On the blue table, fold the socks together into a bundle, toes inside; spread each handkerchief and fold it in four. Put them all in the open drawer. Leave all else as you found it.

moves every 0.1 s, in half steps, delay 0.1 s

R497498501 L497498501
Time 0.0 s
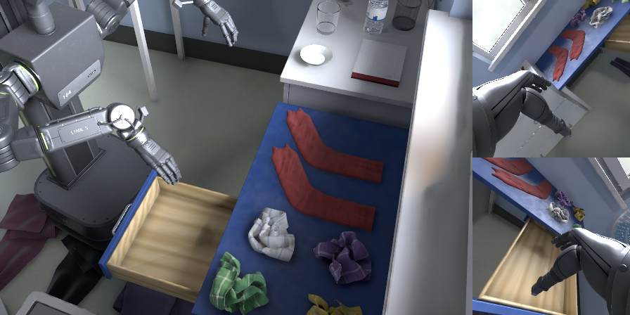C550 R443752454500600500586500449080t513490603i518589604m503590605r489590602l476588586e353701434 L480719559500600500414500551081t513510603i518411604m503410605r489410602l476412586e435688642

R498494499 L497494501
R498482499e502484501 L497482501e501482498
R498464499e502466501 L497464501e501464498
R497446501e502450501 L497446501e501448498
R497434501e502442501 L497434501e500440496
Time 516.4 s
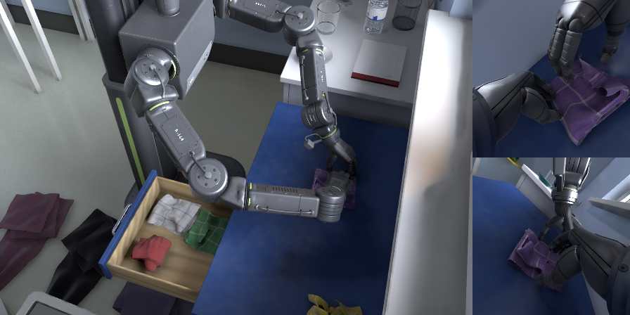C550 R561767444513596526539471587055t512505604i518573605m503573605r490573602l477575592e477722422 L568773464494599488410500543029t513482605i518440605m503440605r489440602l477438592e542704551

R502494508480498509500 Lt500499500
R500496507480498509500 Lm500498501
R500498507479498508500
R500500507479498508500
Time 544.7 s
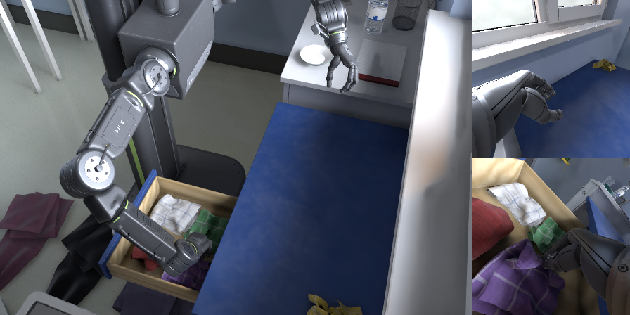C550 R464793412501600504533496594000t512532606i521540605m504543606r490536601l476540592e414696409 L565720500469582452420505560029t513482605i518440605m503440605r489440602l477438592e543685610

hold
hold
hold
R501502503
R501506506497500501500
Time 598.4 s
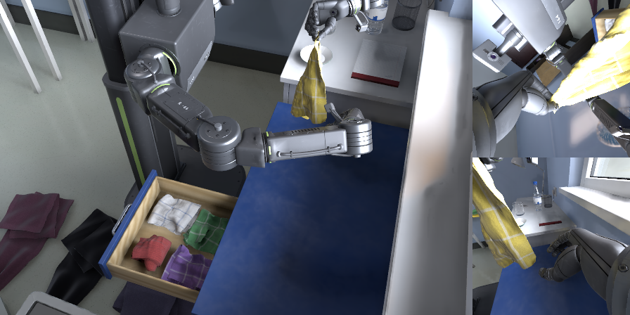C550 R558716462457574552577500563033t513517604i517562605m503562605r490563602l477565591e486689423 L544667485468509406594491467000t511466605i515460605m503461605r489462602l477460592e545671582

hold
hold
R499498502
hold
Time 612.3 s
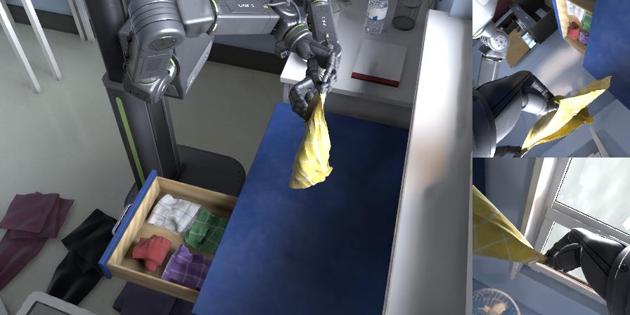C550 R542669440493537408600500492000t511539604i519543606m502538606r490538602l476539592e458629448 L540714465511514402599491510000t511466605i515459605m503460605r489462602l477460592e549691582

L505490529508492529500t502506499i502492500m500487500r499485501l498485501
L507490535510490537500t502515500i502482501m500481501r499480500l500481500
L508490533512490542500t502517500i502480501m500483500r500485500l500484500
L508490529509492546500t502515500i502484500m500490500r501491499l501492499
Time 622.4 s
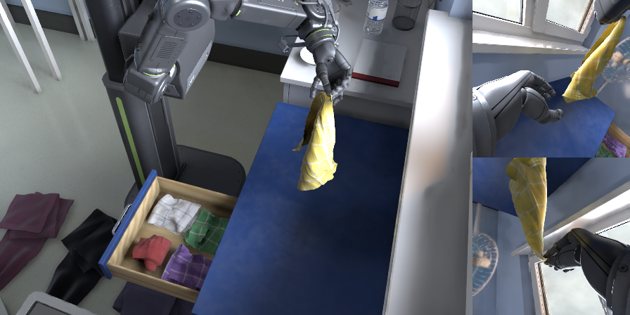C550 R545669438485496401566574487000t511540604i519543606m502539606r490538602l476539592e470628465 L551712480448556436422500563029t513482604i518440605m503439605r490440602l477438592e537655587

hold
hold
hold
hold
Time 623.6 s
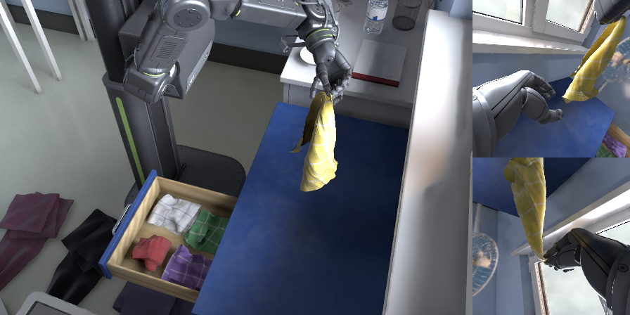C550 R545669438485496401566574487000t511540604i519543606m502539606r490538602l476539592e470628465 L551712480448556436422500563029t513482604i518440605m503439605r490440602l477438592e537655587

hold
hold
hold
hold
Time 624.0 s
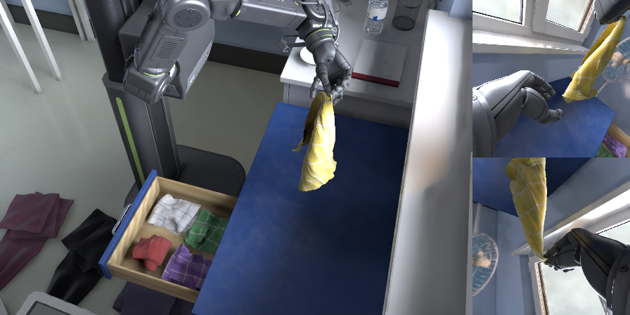C550 R545669438485496401566574487000t511540604i519543606m502539606r490538602l476539592e470628465 L551712480448556436422500563029t513482604i518440605m503439605r490440602l477438592e537655587

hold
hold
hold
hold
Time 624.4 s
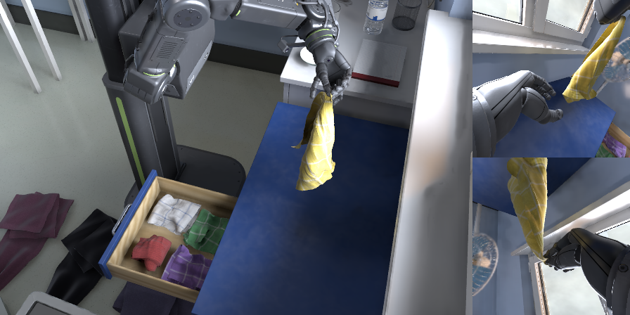C550 R545669438485496401566574487000t511540604i519543606m502539606r490538602l476539592e470628465 L551712480448556436422500563029t513482604i518440605m503439605r490440602l477438592e537655587

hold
R499498502503504495500
R502498501508508486500
R505498503514514478500e510504506
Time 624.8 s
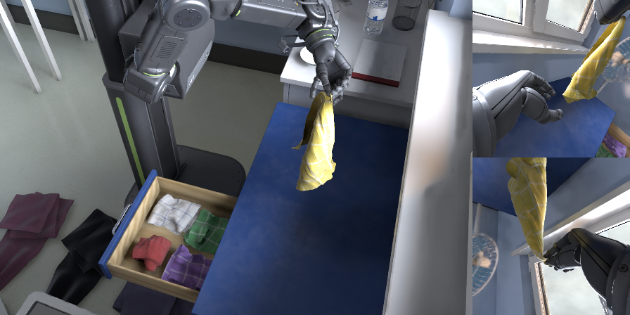C550 R545669438485497401567573487000t511540604i519543606m502539606r490538602l476539592e470628465 L551712480448556436422500563029t513482604i518440605m503439605r490440602l477438592e537655587

R507498504516520470500
R509498505519522465500
R509496505520524463500
R509496505521524461500e510504504
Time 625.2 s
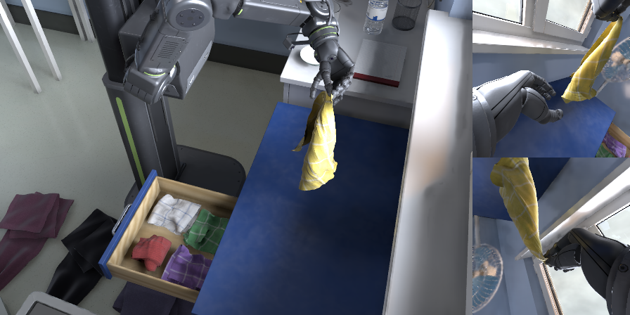C550 R546669439475508403576564486000t511540604i519543606m502539606r490538602l476539592e472628466 L551712480448556436422500563029t513482604i518440605m503439605r490440602l477438592e537655587

R509496505520524463500
R509494505519524462500
R509494505519524462500
R509494505520524463500
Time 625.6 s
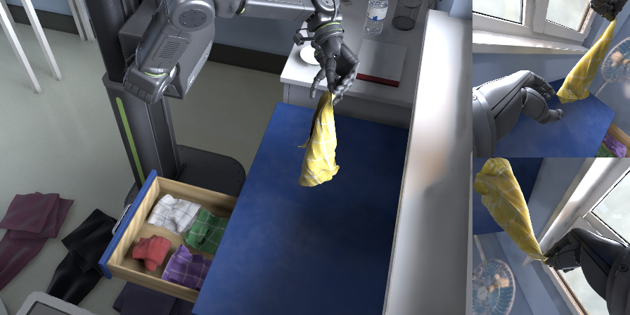C550 R548669440466525409585549481000t511540604i519543606m502539606r490538602l476539592e473629466 L551712480448556436422500563029t513482604i518440605m503439605r490440602l477438592e537655587

R507496504520524463500
R507496504520524463500e503502499
R507496504519524462500e502502501
R507496504519524462500e502502501
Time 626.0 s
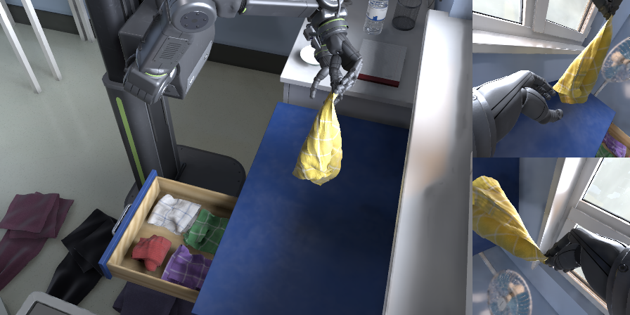C550 R549669441461543418591533474000t511540604i519543606m502539606r490538602l476539592e473629465 L551712480448556436422500563029t513482604i518440605m503439605r490440602l477438592e537655587

R505496503520524463500e502502497
R505496503520526463500
R503496502520526463500
R503498502520526463500
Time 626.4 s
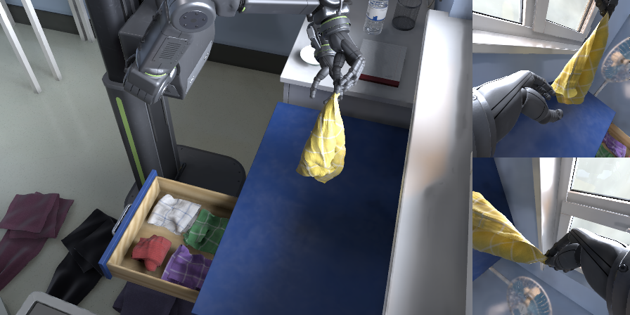C550 R551669442461559430592517464000t511539604i519543606m502539606r490538602l476539592e473629465 L551712481448556436422500563029t513482604i518440605m503439605r490440602l477438592e537655587

R503498502520526463500
R503498502519526465500
R503496502519526465500
R503496502519526465500
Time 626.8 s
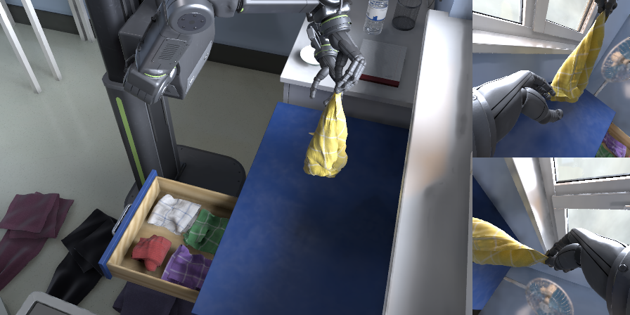C550 R552670442466575443587503451000t511539604i519543606m502539606r490538602l476539592e472629464 L551712480448556436422500563029t513482604i518440605m503439605r490440602l477438592e537655587

R503496502520528463500e499506478
R503498502520528463500
R503498502521528466500
R502498501521528466500
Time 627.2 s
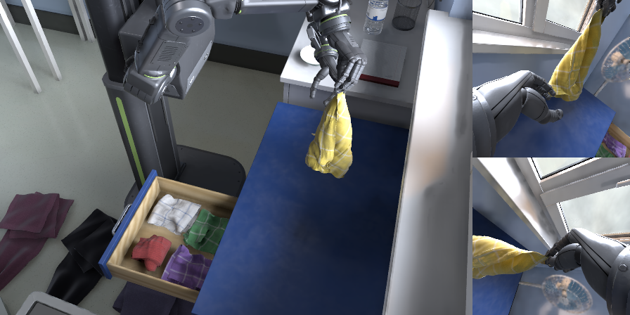C550 R553670443474586457578492438000t511539604i519543606m502539606r490538602l476539592e471629461 L551712481448556436422500563029t513482604i518440605m503439605r490440602l477438592e537655587

R501498503521528466500
R501498503519528465500
R501498503521528466500
R499498502520528468500
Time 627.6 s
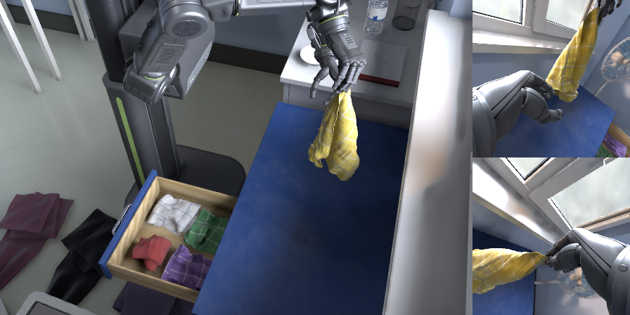C550 R554670444486595471565486425000t511539604i519543606m502538606r490538602l476539592e470629459 L551712480448556436422500563029t513482604i518440605m503439605r490440602l477438592e537655587

R499500502520528468500
R499500502517524473500
R499500502513518480500
R499498502507510488500
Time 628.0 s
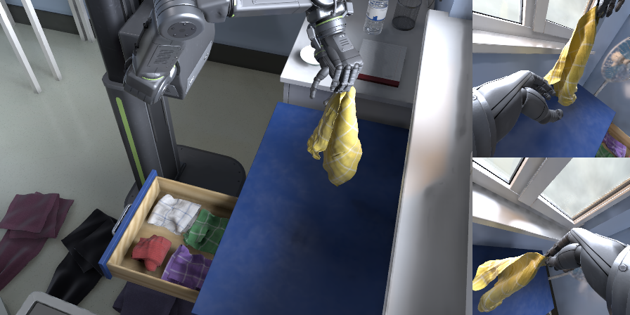C550 R555670444500598483549485414000t511539604i519543606m502538606r490538602l476539592e467629458 L551712480448556436422500563029t513482604i518440605m503439605r490440602l477438592e537655587

hold
hold
hold
hold
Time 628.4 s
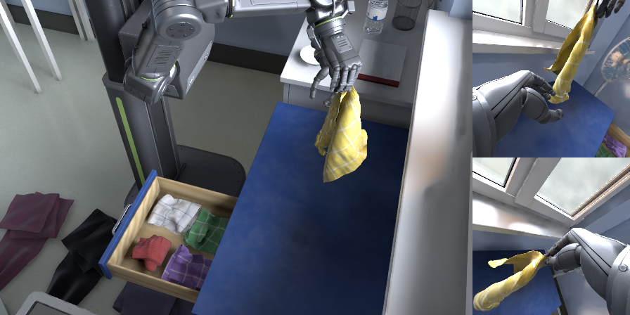C550 R555670445505599486545485412000t511539604i518543606m502538606r490538602l476539592e467629457 L551712480448556436422500563029t513482604i518440605m503439605r490440602l477438592e537655587

hold
hold
hold
hold
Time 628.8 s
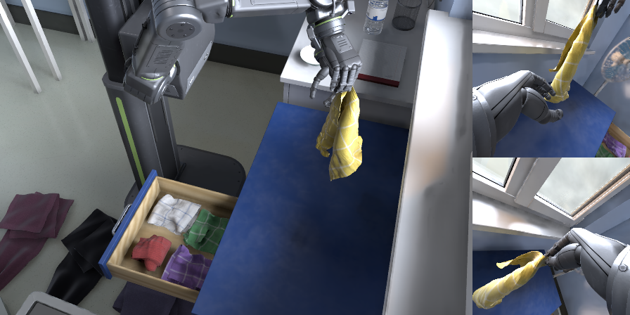C550 R555670445505599486545485412000t511539604i518543606m502538606r490538602l476539592e467629457 L551712480448556436422500563029t513482604i518440605m503439605r490440602l477438592e537655587

hold
hold
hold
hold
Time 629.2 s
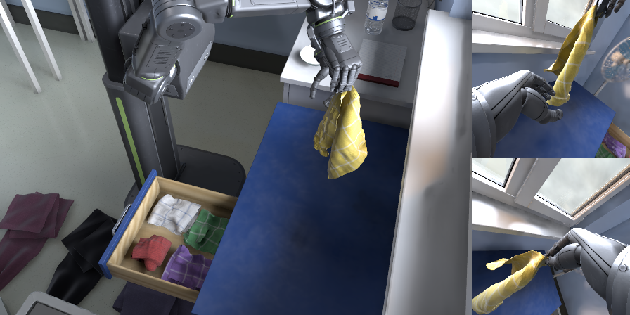C550 R555670445505599486545485412000t511539604i518543606m502538606r490538602l476539592e467629457 L551712480448556436422500563029t513482604i518440605m503439605r490440602l477438592e537655587

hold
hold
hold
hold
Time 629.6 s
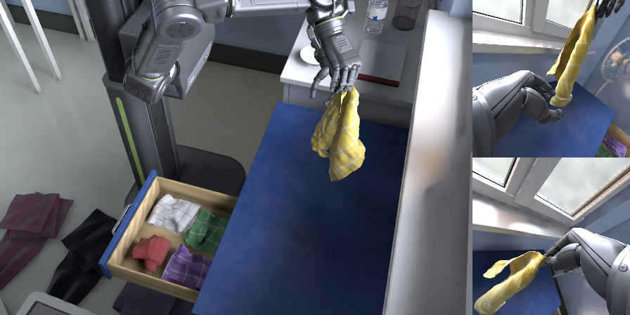C550 R555670445505599486545485412000t511539604i518543606m502538606r490538602l476539592e467629457 L551712480448556436422500563029t513482604i518440605m503439605r490440602l477438592e537655587

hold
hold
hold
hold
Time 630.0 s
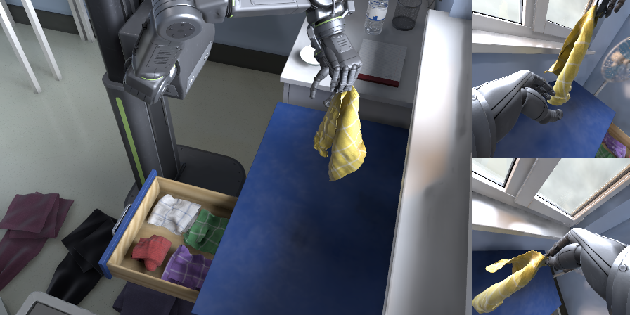C550 R555670445505599486545485412000t511539604i518543606m502538606r490538602l476539592e467629457 L551712480448556436422500563029t513482604i518440605m503439605r490440602l477438592e537655587

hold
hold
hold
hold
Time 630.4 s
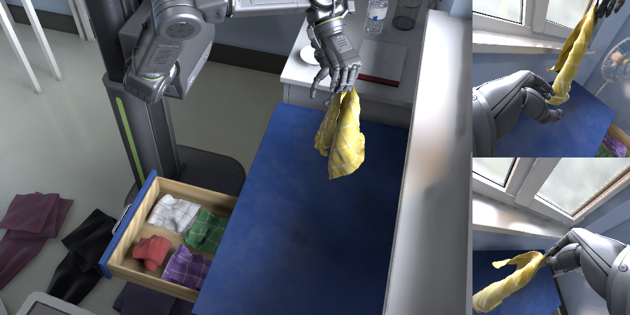C550 R555670445505599486545485412000t511539604i518543606m502538606r490538602l476539592e467629457 L551712480448556436422500563029t513482604i518440605m503439605r490440602l477438592e537655587

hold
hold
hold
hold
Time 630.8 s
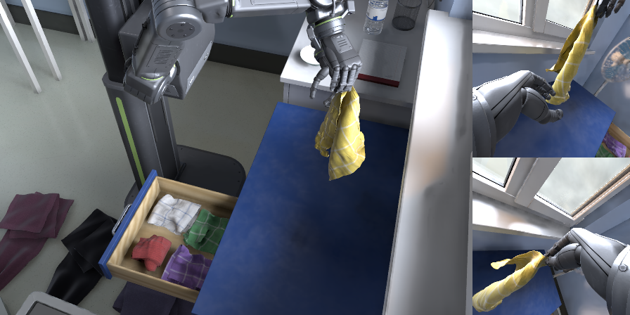C550 R555670445505599486545485412000t511539604i518543606m502538606r490538602l476539592e467629457 L551712480448556436422500563029t513482604i518440605m503439605r490440602l477438592e537655587

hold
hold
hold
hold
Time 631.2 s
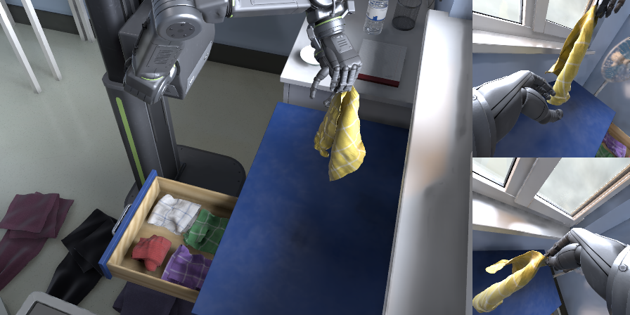C550 R555670445505599486545485412000t511539604i518543606m502538606r490538602l476539592e467629457 L551712480448556436422500563029t513482604i518440605m503439605r490440602l477438592e537655587

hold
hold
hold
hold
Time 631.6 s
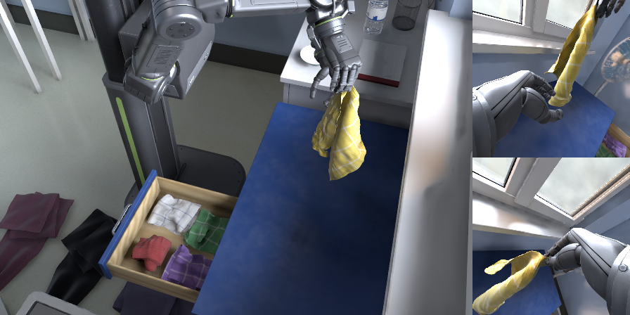C550 R555670445505599486545485412000t511539604i518543606m502538606r490538602l476539592e467629457 L551712480448556436422500563029t513482604i518440605m503439605r490440602l477438592e537655587

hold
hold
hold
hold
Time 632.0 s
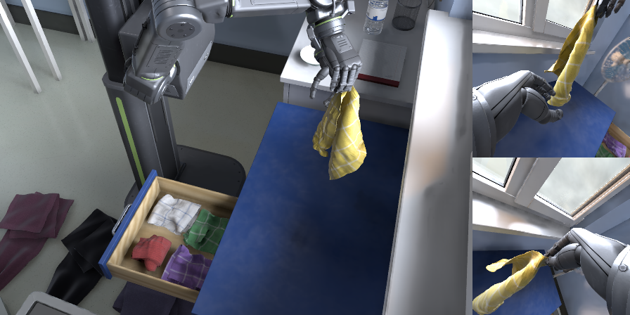C550 R555670445505599486545485412000t511539604i518543606m502538606r490538602l476539592e467629457 L551712480448556436422500563029t513482604i518440605m503439605r490440602l477438592e537655587

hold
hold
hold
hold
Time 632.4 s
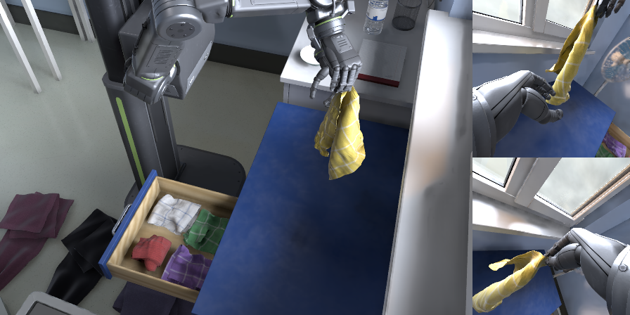C550 R555670445505599486545485412000t511539604i518543606m502538606r490538602l476539592e467629457 L551712480448556436422500563029t513482604i518440605m503439605r490440602l477438592e537655587

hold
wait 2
L507496497496502495500
L516494493493504489500
L531492488488506481500
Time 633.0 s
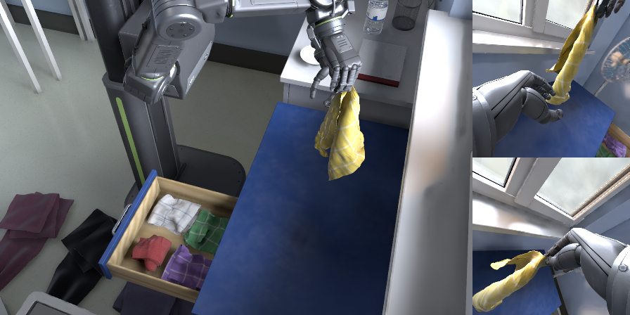C550 R555670445505599486545485412000t511539604i518543606m502538606r490538602l476539592e467629457 L551712480448556436423501563029t513482604i518440605m503439605r490440602l477438592e537655587

L540490485482508475500
L544490482480508471500
L547492482478508470500
L547492482478508470500
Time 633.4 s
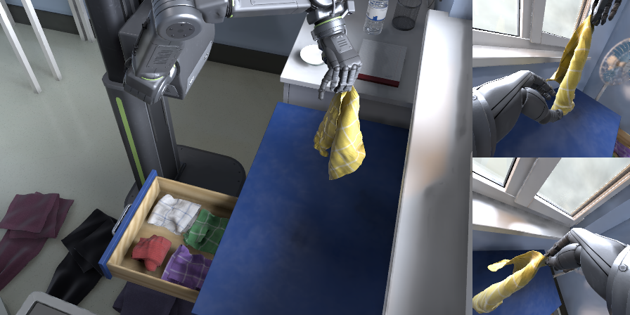C550 R555670445505599486545485412000t511539604i518543606m502538606r490538602l476539592e467629457 L557711478452557433426515566029t513482604i518440605m503439605r490440602l477438592e541661588

L545494481478506470500
L544496478477506469500
L542498474477506469500
L539498468476506471500
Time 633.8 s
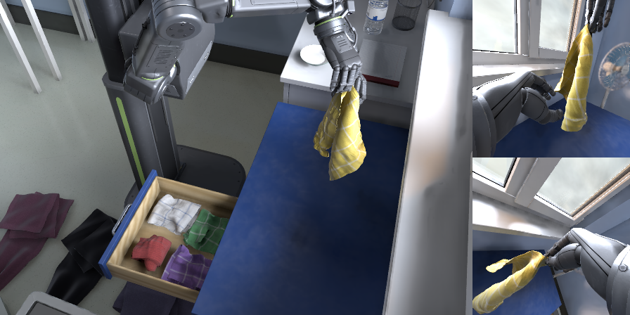C550 R555670445505599486545485412000t511539604i518543606m502538606r490538602l476539592e467628457 L565710474458556428434535566029t513482604i518440605m503439605r490440602l477437592e545671587

L533500457476504471500
L529500445476504471500
L524500438477504472500
L518500443479502477500
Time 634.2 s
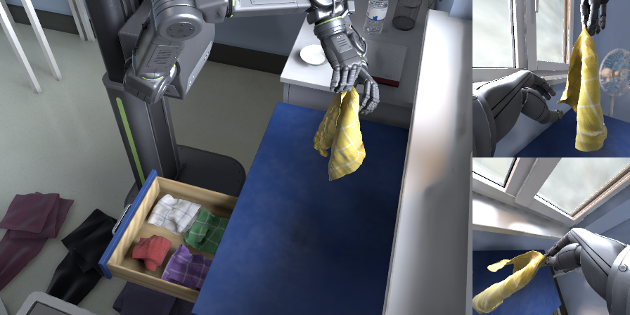C550 R555670445505599486545485412000t511539604i518543606m502538606r490538602l476539592e467628457 L571710467465552422444554562029t513482604i518440605m503439605r490440602l477437592e548682582

L513500456484500483500
L506500475490500489500
hold
hold
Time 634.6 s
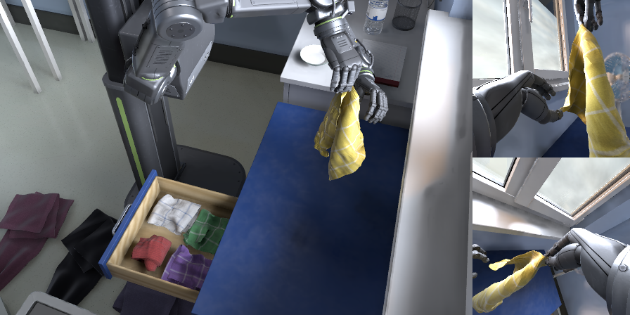C550 R555670445505599486545485412000t511539604i518543606m502538606r490538602l476539592e467628457 L574710459469548418451566557029t513482604i518440605m503439605r490440602l477437592e548689574

hold
hold
L496504495
L495508490
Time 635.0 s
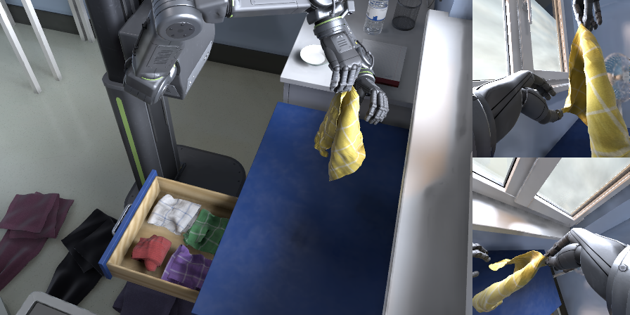C550 R555670445505599486545485412000t511539604i518543606m502538606r490538602l476539592e467628457 L574710459470548418452567557029t513482604i518440605m503439605r490440602l477437592e548689574

L491514480
L488516474498498499500
L487518468
L485516467e495518466
